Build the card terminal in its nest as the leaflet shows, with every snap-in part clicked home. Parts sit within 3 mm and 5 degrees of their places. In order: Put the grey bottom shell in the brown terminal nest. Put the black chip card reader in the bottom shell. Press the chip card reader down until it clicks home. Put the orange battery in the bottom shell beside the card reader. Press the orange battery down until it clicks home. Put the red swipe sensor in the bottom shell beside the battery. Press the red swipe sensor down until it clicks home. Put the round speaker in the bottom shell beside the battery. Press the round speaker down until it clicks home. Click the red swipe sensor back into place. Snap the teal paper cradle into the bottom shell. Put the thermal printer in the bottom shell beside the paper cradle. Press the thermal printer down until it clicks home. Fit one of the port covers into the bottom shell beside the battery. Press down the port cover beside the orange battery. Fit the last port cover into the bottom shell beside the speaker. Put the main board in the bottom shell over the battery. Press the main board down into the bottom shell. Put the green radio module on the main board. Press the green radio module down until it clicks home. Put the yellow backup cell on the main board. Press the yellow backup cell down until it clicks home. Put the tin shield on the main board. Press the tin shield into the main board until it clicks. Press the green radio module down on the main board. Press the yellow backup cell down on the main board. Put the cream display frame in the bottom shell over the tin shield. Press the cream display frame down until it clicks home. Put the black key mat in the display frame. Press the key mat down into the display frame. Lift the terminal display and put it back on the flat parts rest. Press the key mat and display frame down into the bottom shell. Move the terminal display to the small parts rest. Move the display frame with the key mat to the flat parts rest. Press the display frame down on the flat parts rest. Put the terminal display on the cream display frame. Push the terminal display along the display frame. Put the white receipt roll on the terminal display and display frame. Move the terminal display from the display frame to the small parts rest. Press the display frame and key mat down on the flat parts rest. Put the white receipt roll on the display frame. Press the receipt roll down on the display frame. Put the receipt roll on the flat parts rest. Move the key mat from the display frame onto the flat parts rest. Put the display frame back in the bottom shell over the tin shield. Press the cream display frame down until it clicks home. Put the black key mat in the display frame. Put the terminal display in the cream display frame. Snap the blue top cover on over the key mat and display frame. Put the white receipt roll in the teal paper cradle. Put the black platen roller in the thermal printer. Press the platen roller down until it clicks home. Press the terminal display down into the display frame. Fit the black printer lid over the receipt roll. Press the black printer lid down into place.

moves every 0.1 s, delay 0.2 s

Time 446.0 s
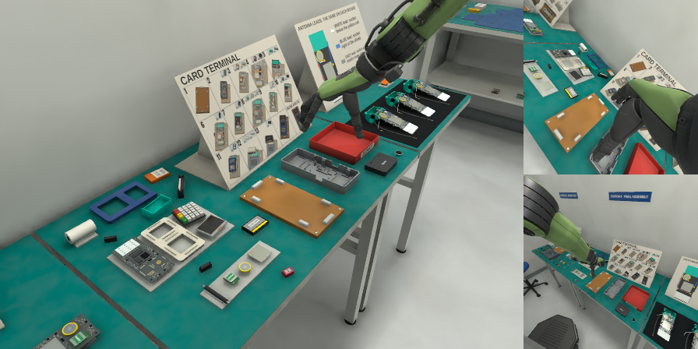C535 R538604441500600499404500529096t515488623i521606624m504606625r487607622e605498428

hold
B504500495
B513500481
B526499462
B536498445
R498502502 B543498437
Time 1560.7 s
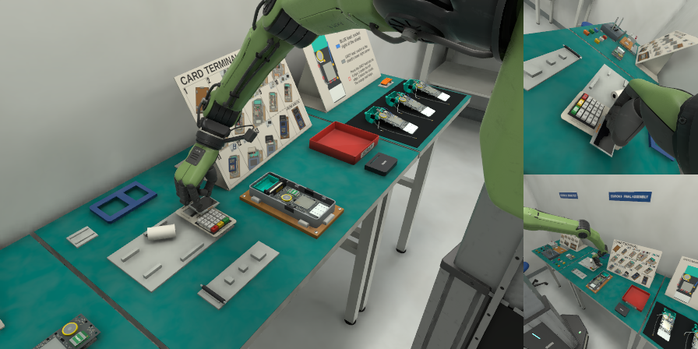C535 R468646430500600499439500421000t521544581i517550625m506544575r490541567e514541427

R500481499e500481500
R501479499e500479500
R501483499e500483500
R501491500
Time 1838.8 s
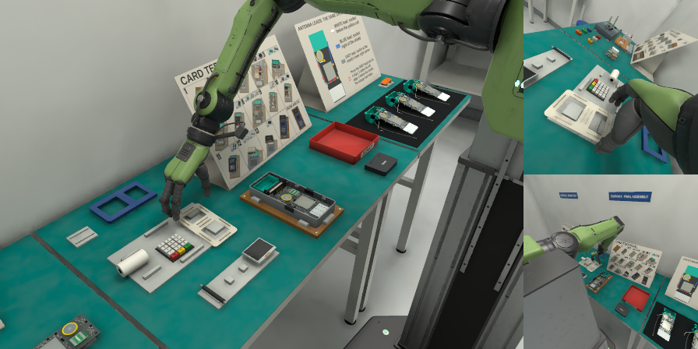C535 R463643429500600499437500423084t515497625i524596626m506596625r490540566e512538477

hold
hold
hold
hold
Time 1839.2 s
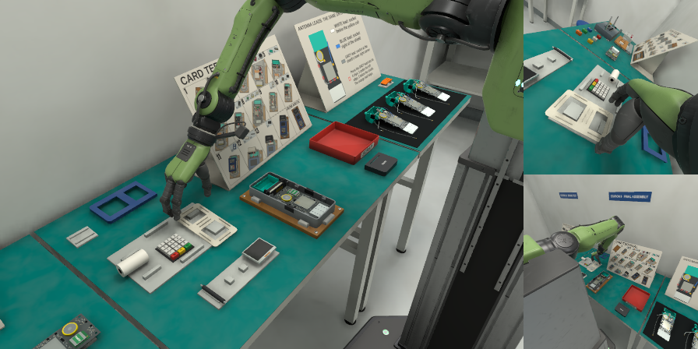C535 R464643429500600499437500423084t515497625i524596626m506596625r490540566e512538477

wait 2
Rm500499500
R499500499t501502500m500498500
R499500499500501501500t501512501i500495500m500493500r500500498
Rt500503500i500499500m500498500r500500499
Rt500512500i500494500m500494500r500500498
Rt500494499i500501499m500503500r500500501
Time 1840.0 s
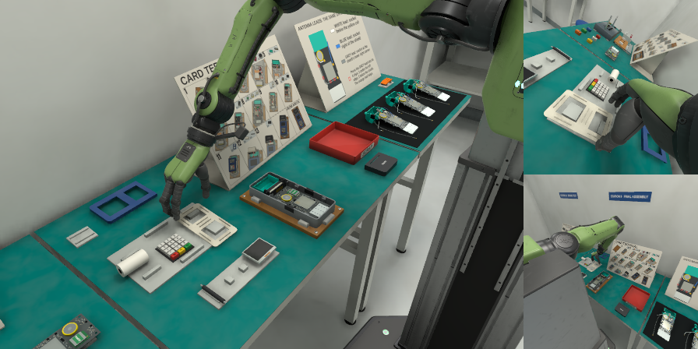C535 R463643429499600499436499423074t515504625i524593626m506592625r490540565e512538477

hold
hold
R501503500t500497500e500503500
R501510500e500510500
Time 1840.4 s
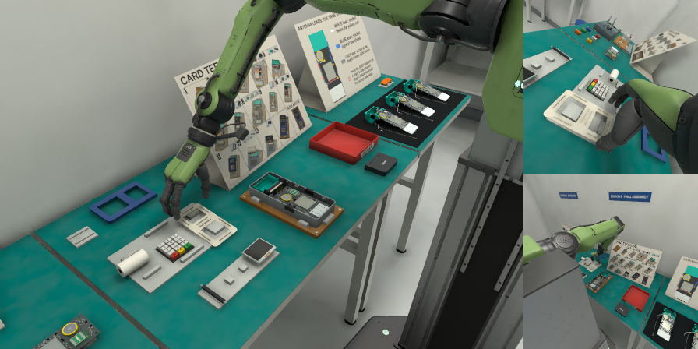C535 R463643429499600499436499423078t515500625i524594625m506594625r490540566e512538477

R500516500e500516500
R499515500e500515499
R499508499
hold
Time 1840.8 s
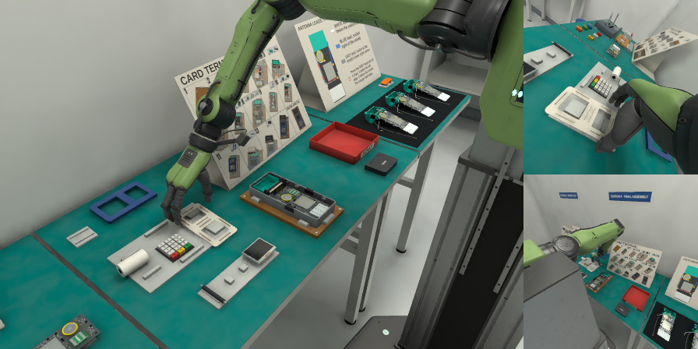C535 R464648429499600499436499423081t515498625i524594625m506594625r490540566e512542477

hold
hold
hold
hold
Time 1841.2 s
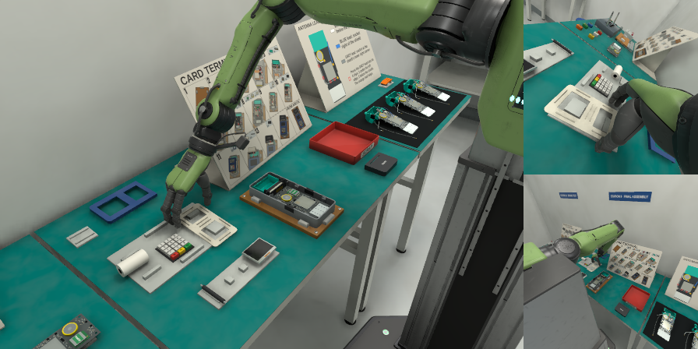C535 R463649429499600499436499423081t515499625i524594625m506594625r490540566e512544477

hold
R501501500
R501503500
R500504500
R500504500
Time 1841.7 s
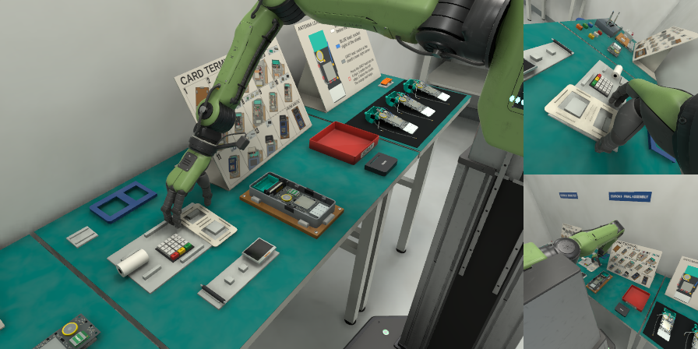C535 R464649429499600499436499423081t515499625i524594625m506594625r490540566e512544477

R500503500
R500503500
R500502500
R501499500
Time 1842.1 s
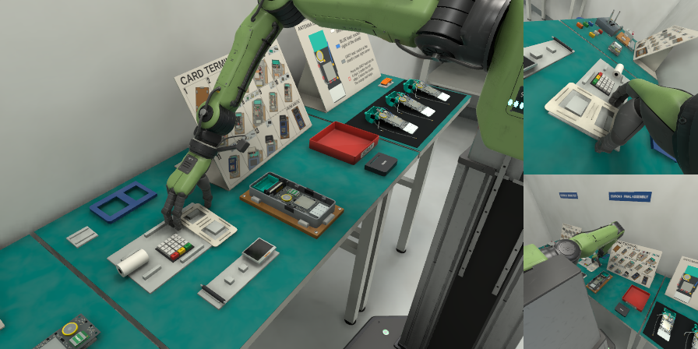C535 R463651429499600499436499423081t515499625i524594625m506594625r490540566e512546477

Rm500501501
hold
hold
R500500500
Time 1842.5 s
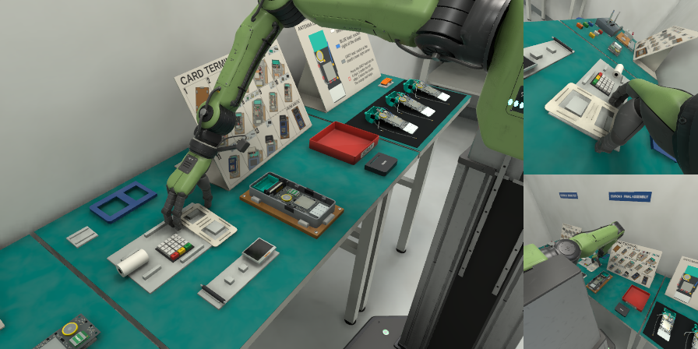C535 R464651429499600499436499423081t515499625i524594625m506595625r490540566e512546477

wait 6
Rm499500500
Rm499500500
Rm500500499
hold
hold
Rt500504500i500493501m500495501
Rt500509500
Rt500504499i500494500m500495500
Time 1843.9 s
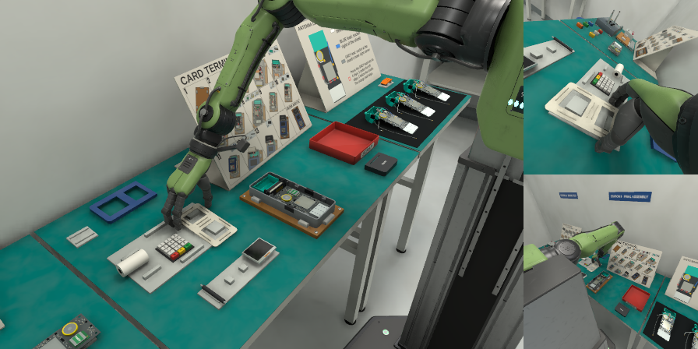C535 R464651429499600499436499423081t515498625i524594625m506595625r490540566e512546477

Rt500503500m500495500
Rt500501500i500501500m500500499
Rt500506501i500499501m500499500r500500499
Rt500511500i500496500m500497500r500500497
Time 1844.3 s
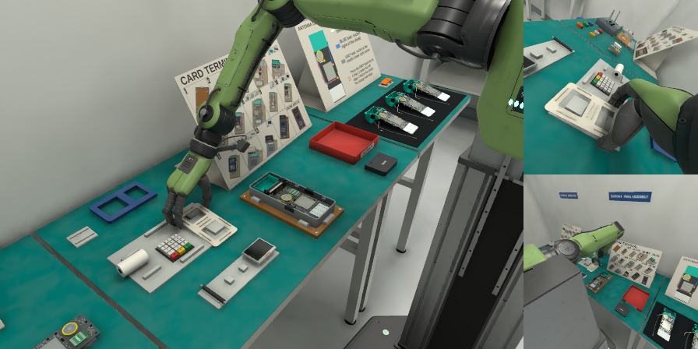C535 R464651429499600499436499423070t515503624i524588625m506589625r490540566e512546477

Ri499494500m500496500
Rm500495500r500500497
Rt501509500i499494500m500494500r500500497
hold
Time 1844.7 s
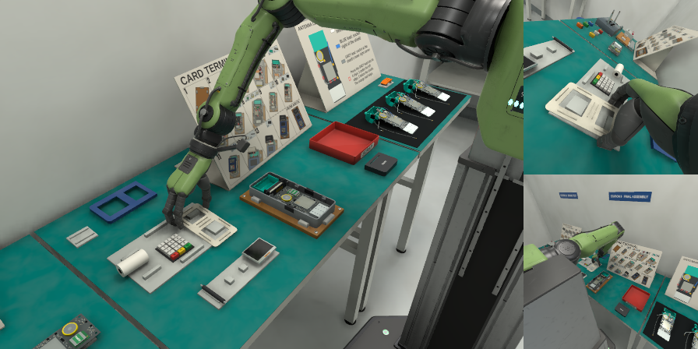C535 R464651429499600499436499423068t515506624i524589625m506589625r490540563e512546477

Ri500494500r500500497
hold
Rt500510500r500501497
hold
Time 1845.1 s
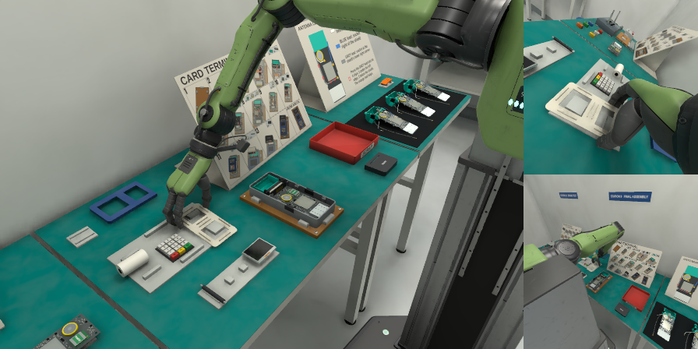C535 R464651429499600499436499423068t515506624i524588625m506589625r490540560e512546477

hold
R500499500r500501499
R500495500e500495500
R500488500e500488500
R501484500r500501499e500484500
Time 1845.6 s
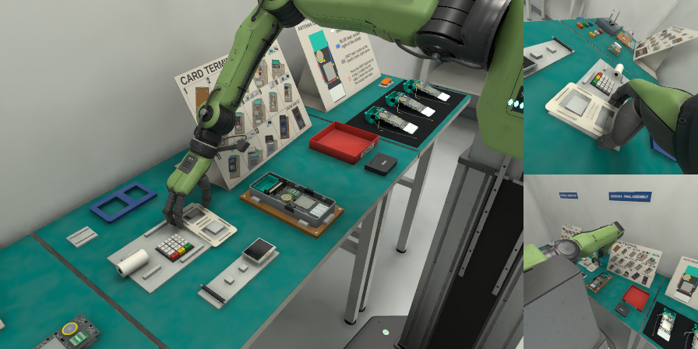C535 R463650429499600499436499423068t515506624i524588625m506589625r490542557e512546477

R501486500e500487500
hold
hold
hold
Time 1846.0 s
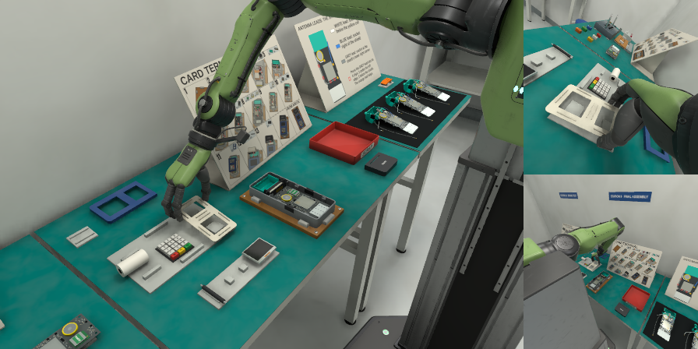C535 R464645429499600499436499423067t515506624i524588625m506588625r490543556e512540477

hold
hold
hold
hold
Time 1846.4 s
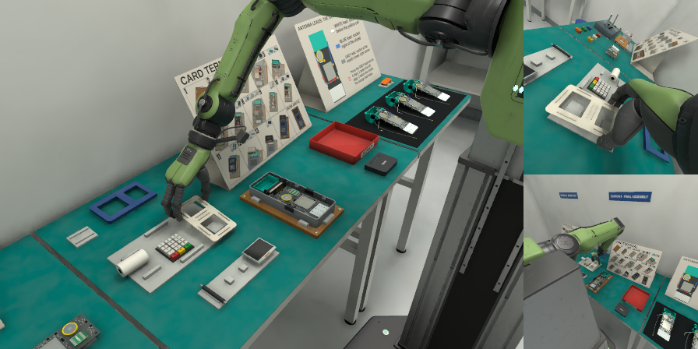C535 R463645429499600499436499423067t515506624i524588625m506588625r490543556e512540477

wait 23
R500499499
R500496499e500496500
R500491500e500491500
R501484500e500485500
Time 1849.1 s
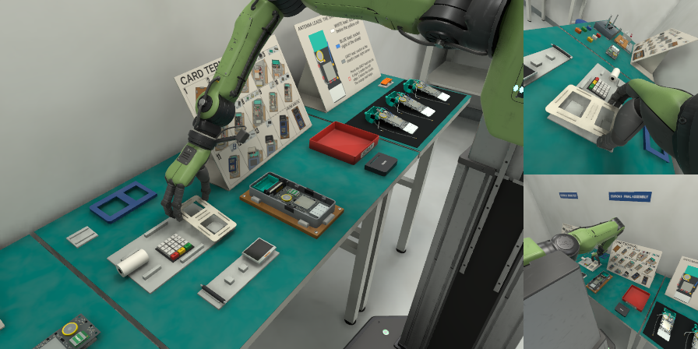C535 R463645429499600499436499423067t515506624i524588625m506588625r490543556e512540477

R501479500e500480500
R501474500e499477499
R501470500e499475498
R501471500e499476499
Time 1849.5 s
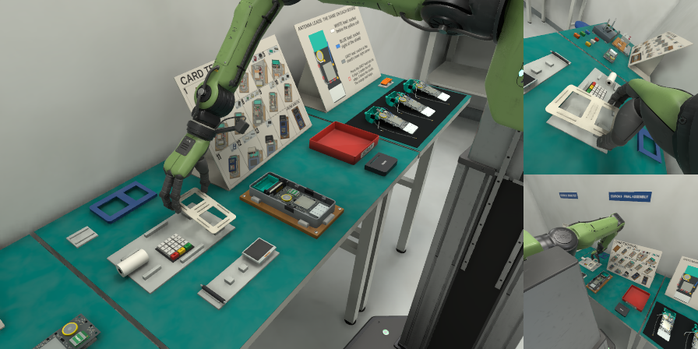C535 R463638429499600499436499423067t515506624i524588625m506588625r490543556e512534477

R502472501e500477500
R503474502e500477500
R503472502e500477500
R503473501e500477500
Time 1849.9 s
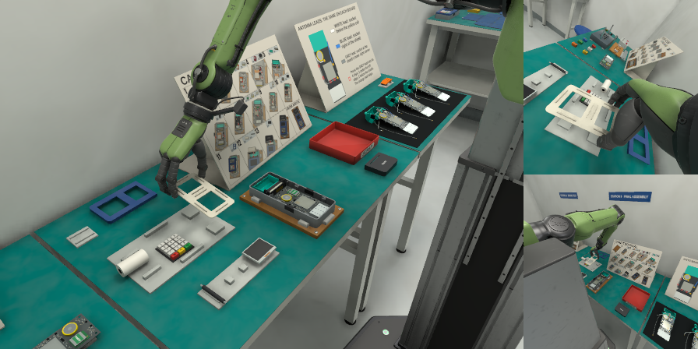C535 R463627428500600499436499423067t515506624i524588625m506588625r490543556e511524476

R502472501e499476499
R502473501e500477500
R502473501e500477500
R503472501e500477500
